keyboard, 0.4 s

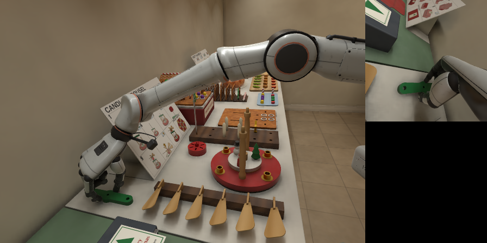R -287 463 535, -14 98 14, -79 -3 -61, 20, tips 20 36 176, 22 92 178, 10 61 97, -14 57 86, -30 57 78. Base. Camera 485, -4 41 91, 100 10 0

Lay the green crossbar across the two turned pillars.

> r8 x15 middle 0 0 -4 ring -1 1 -4 little -1 1 -3
